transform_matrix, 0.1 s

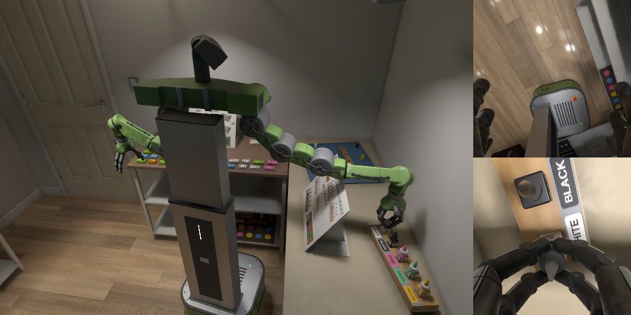R 90 -795 98, 0 -1 -100, -10 99 -1, 2, tips 19 -9 146, 18 9 146, -18 7 146, -18 -7 146. L 77 543 187, 0 0 -100, 96 -30 0, 126, tips 18 74 147, 18 -74 147, -18 -74 147, -18 74 147. Base. Camera -986 -529 1061, 78 31 -54, 34 -94 -5
right matrix: -0.995 -0.105 -0.002 0.090 -0.105 0.995 -0.006 -0.795 0.002 -0.006 -1.000 0.098; gripper: 0.002; thumb: 0.019 -0.009 0.146; index: 0.018 0.009 0.146; middle: -0.018 0.007 0.146; ring: -0.018 -0.007 0.146
left matrix: 0.297 0.955 0.003 0.077 0.955 -0.297 0.003 0.543 0.004 0.001 -1.000 0.187; gripper: 0.126; thumb: 0.018 0.074 0.147; index: 0.018 -0.074 0.147; middle: -0.018 -0.074 0.147; ring: -0.018 0.074 0.147
base: 0.000 0.000 0.000

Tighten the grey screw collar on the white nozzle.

right matrix: -0.921 0.391 -0.005 0.090 0.391 0.921 -0.004 -0.795 0.003 -0.005 -1.000 0.098; gripper: 0.000; thumb: 0.018 0.000 0.142; index: 0.018 -0.005 0.139; middle: -0.018 -0.006 0.140; ring: -0.018 0.007 0.140
left matrix: 0.297 0.955 0.002 0.077 0.955 -0.297 0.002 0.543 0.003 0.001 -1.000 0.187
